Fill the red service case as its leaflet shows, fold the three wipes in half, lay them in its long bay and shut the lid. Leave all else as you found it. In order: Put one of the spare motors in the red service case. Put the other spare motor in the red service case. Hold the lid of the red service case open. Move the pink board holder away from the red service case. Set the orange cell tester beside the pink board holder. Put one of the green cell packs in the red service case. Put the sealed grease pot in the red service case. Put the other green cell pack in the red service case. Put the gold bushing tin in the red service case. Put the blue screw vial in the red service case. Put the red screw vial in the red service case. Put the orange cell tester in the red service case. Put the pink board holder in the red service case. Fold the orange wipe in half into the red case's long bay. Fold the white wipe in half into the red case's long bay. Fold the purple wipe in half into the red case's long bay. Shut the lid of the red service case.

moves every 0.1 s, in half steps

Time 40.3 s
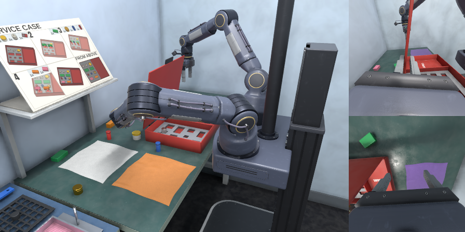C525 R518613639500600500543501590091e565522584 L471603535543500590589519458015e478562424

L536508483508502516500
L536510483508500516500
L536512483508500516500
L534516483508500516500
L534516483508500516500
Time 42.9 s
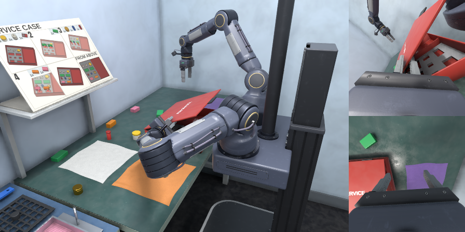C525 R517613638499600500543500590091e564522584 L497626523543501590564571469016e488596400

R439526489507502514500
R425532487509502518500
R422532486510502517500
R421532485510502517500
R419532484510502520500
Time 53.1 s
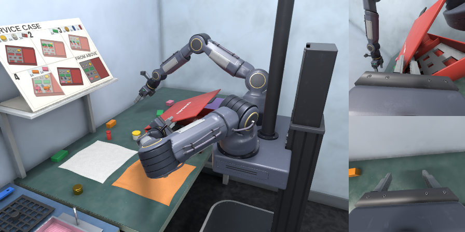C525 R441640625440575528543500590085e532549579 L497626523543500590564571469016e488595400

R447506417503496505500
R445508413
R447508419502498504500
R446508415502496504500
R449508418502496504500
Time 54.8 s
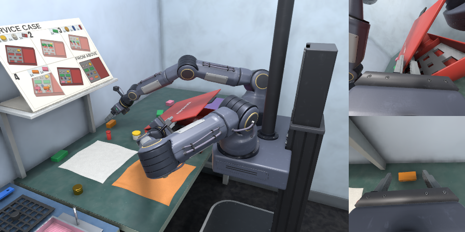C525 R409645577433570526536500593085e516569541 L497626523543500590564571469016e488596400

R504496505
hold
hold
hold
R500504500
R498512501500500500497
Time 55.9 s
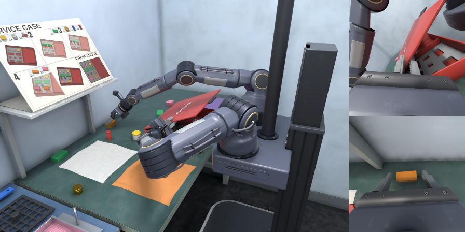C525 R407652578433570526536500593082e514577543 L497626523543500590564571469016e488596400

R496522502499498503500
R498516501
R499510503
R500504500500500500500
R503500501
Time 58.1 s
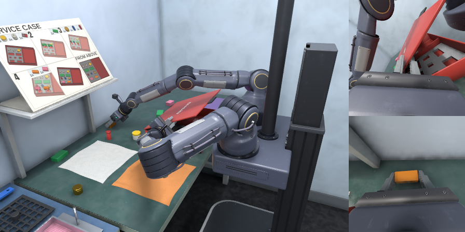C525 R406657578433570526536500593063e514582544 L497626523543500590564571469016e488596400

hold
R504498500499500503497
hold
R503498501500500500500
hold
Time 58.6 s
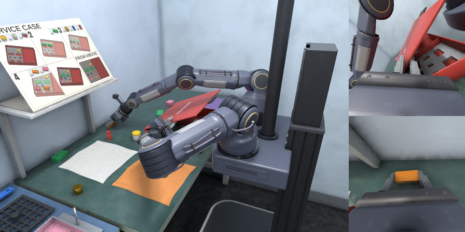C525 R406657578433569526536500593060e514581544 L497626523543500590564571469016e488596400

R503498501
hold
hold
R510474497
R516448497
R526428508
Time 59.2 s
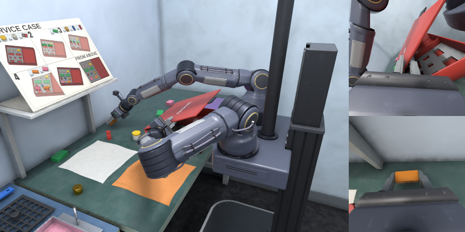C525 R408650578433569526536500593060e514575543 L497626523543500590564571469016e488596400

R537438526
R546456549
R551476569
R557488586
R556492588
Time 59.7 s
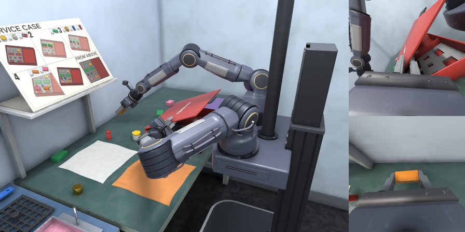C525 R420642594433569526536500593060e520558554 L497626522543500590564571469016e488596400

R560492591
R559494589
R558494588
R558494592
R560494591
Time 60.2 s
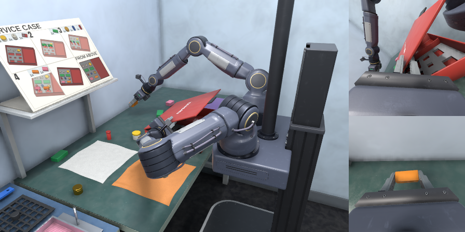C525 R435641618433569526536500593060e530551577 L497626522543500590564571469016e488595399

R560494587
R565496584500502500500
R568498576500504500500
R576500570500506500500
R584502564500508500500
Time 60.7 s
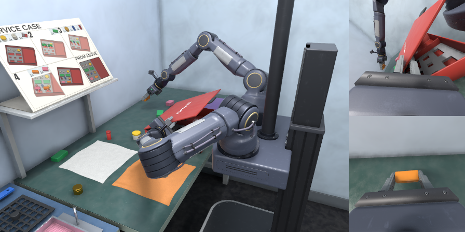C525 R453641638434569528539500592060e545549596 L497626522543500590564571469016e488595399

R589504561500510500500
R590504557498510501500
R591504556500510500500
R591504551500510500500
R592506533500508500500
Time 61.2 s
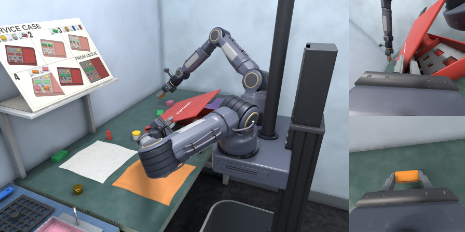C525 R476642652436569534547500588060e561546606 L497626522543500590564571469016e488595399

R594508515500506500500
R593508486
R593510468
R589514459
R576516463
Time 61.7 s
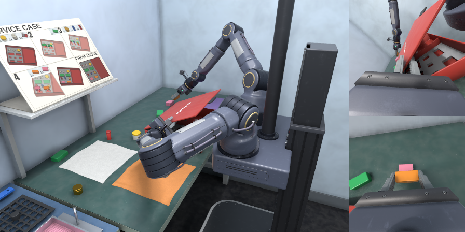C525 R500645647437569535549500587060e579541611 L497626522543501590564571469016e488595399

R550518476
R523522489e518516514
R510528493e506526517
R511532495e502526517
R509532496e499526516
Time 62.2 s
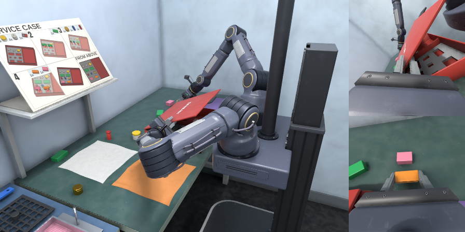C525 R506652644437569535549500587060e584545614 L497626523543501590564571469016e488595399

R509528496e498524514
R508520498e498518510
R505514497e496512506
hold
R504500498
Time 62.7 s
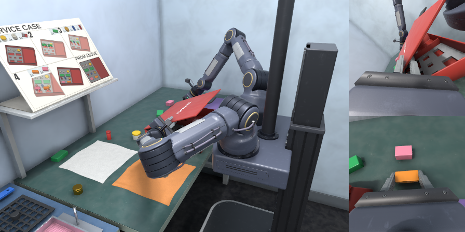C525 R507657644437569535548500587060e584549617 L497626523543500590564571469016e488595400

hold
R502498499
hold
hold
hold
R499498498
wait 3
R502500499500500500522
hold
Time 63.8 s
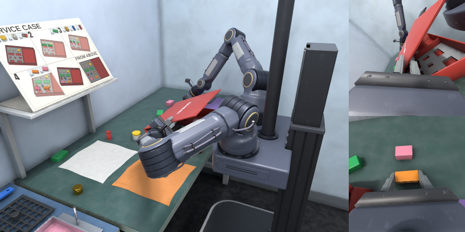C525 R507657644437569535549500587060e584549617 L497626523543501590564571469016e488595400

hold
hold
hold
hold
hold
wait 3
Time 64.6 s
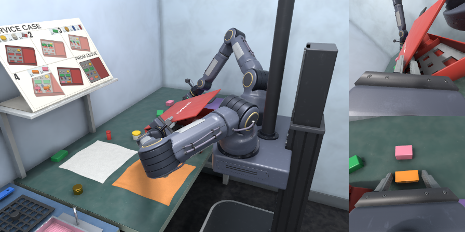C525 R507657644437569535549500587082e584549617 L497626523543500590564571469016e488595400

R501480497497492495500
R502460495495484489500
R501444493492478484500
R499440489492474479497
R493448486494470478500
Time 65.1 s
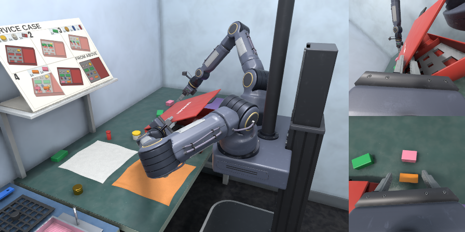C525 R506645642442579521532499595081e587540612 L497626523543500590564571469016e488595400

R492464484497468479500
R490478485500466482500
R492484484501466484500
R490488483503466483500
R489488481503466483497
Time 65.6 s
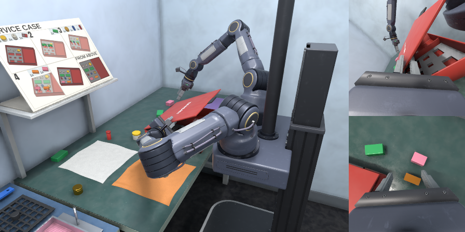C525 R503641638452588505502496600076e587538610 L497626523543501590564571469016e488595400

R487488482503466483500
R487488482503464483500
R487490482501466484500
R486490480501466484497
R489490481503466483496
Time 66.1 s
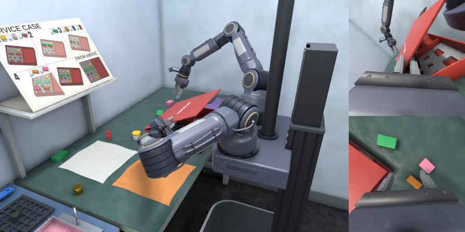C525 R499638633467594493469496595072e581541611 L497626523543501590564571469016e488595400

R489490481504466485500
R487492482504466485500
R487494482503464483497
R482494477505464487500
R477494476506464490500
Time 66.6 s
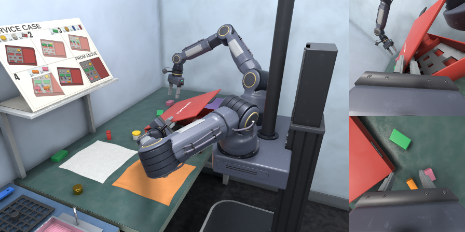C525 R495636628483598489440499580069e572544610 L497626523543501590564571469016e488595400

R471496472507464492500
R470500470508464494497
R469502468509464496496
R467502469509464496500
R467502469508464494500
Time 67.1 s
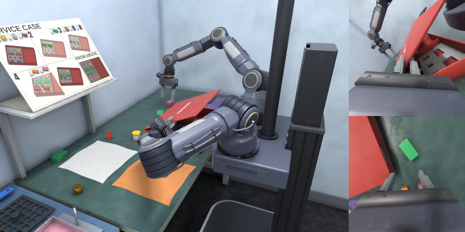C525 R486637620492599492417498556065e562547607 L497626523543501590564571469016e488595400

R467502469509462496497
R469504468509464496500
R470504470509464496500
R472506474508464494500
R475510476506462495500
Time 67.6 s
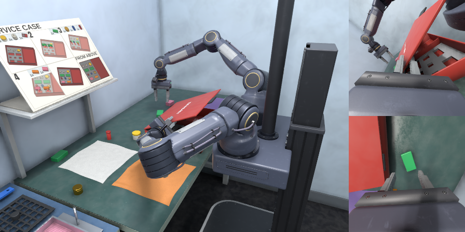C525 R478638612499600498403499525062e552550603 L497626523543500590564571469016e488595400

R480524481505464497500
R487536486504470500500
R491538491503476501500
R498530496500484500500
R503516501
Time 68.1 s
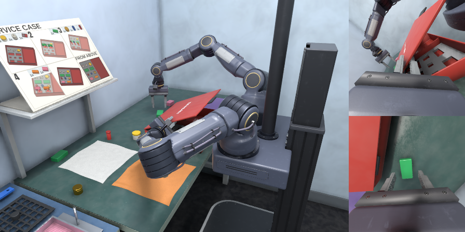C525 R475647610500600500400500502062e547556602 L497626523543500590564571469016e488595400

R503504501
hold
hold
R502506499500500500497
R503516501500500500496
R503526501
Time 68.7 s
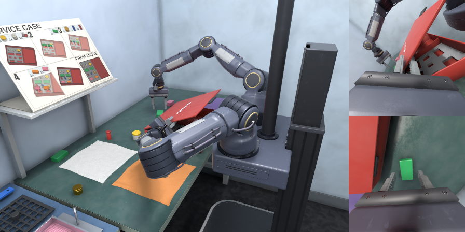C525 R475649610500600500400500502058e546557602 L497626523543500590564571469016e488595400

R502532499
R502532499500500500497
R503526501
R503520501
R502514499
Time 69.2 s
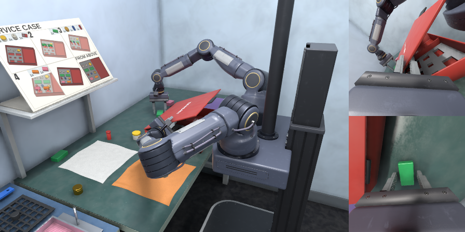C525 R475657610500600500400500502055e545561603 L497626523543500590564571469016e488595400

hold
hold
R502498499499500503497
hold
R503498501500500500500
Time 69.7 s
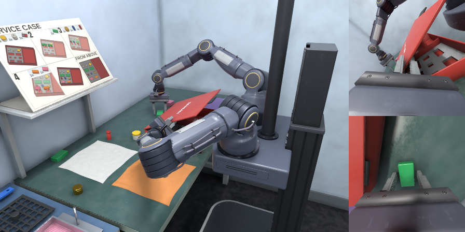C525 R475657610499600500400499502055e545562603 L497626523543500590564571469016e488595400

hold
hold
hold
hold
R502500499500500500497
hold
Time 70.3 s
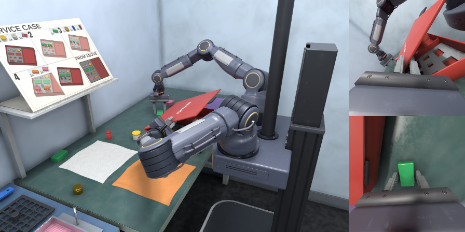C525 R475657610500600500400500502049e545562603 L497626523543500590564571469016e488595400

R502498499500500500497
hold
R502498499500500500497
hold
R502498499500500500497
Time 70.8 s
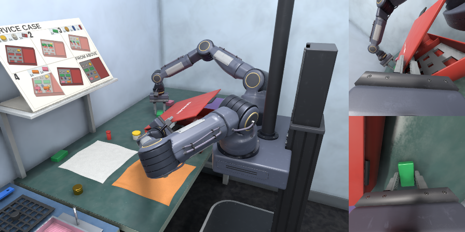C525 R475657610500600500400500502040e545562603 L497626523543500590564571469016e488595400

hold
R502498499501500502497
hold
hold
hold
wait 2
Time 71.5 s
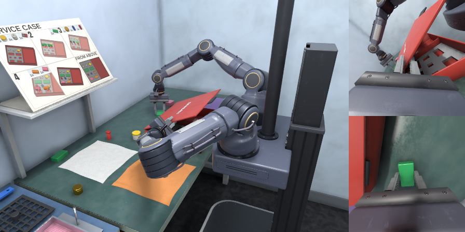C525 R475657610500600500400500502039e545561603 L497626523543500590564571469016e488595400

R502478499
R504454503
R509438514500502500500
R519442526e527478509
R532454542500506500500
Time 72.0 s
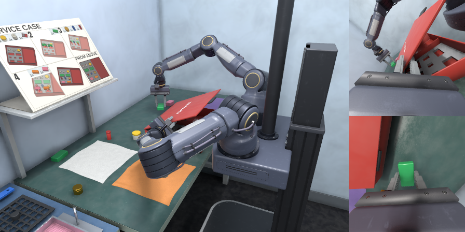C525 R478645614500600500400500504039e549556604 L497626523543500590564571469016e488596400

R542470555500510500500
R548482563500512500500
R551488569499512498500
R553488572499512498500
R554488570500512500500
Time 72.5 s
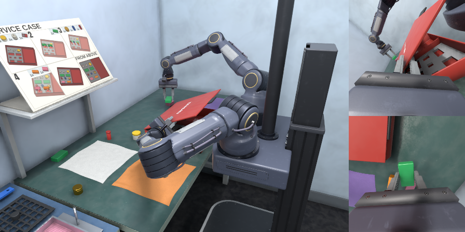C525 R490642631500600500401500515039e559553609 L497626523543500590564571469016e488596399

R557486559500512500500
R563486543500512500500
R570484522500512500500
R579484506500512500500
R585484492500512500500
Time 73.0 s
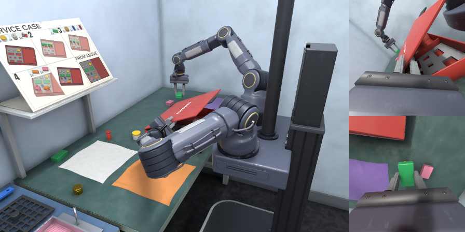C525 R509638639500600500403500526039e572546611 L497626523543501590564571469016e488596399

R583484484500512500500
R578484482500512500500
R571486486500512500500e552466488
R555490489500508500500
R539492492499506498500
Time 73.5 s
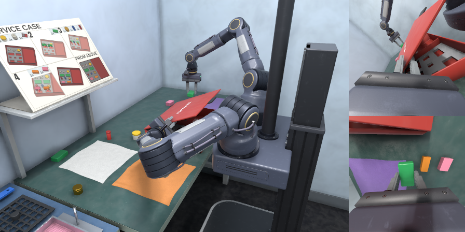C525 R526635635500600500406500534039e586535608 L497626523543501590564571469016e488596400

R520494495
hold
hold
hold
L496492502500500496500e502510499
L493486503499500494500e503510496
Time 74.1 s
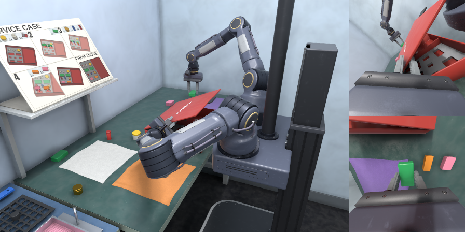C525 R528635635501600499406501535039e588534607 L497626523544500590564570469016e488596399

L489480505497498493500e500500500
L487478506495498489500e498496501
L484472508493500486500e495494504
L479468508493500486500e495496507
L476466510492498484500
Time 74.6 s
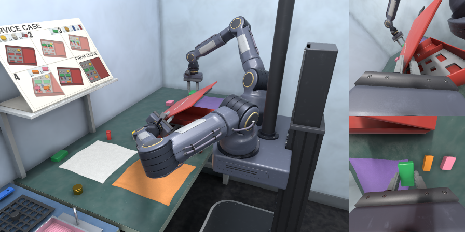C525 R528635635501600499406501535039e587534607 L493620524544500590571562466016e488595400

L476468510492498484500
R502498499501500502500 L475468512492500484500
L472470511492500484500
L472472511494498483500
L470472512492498484500
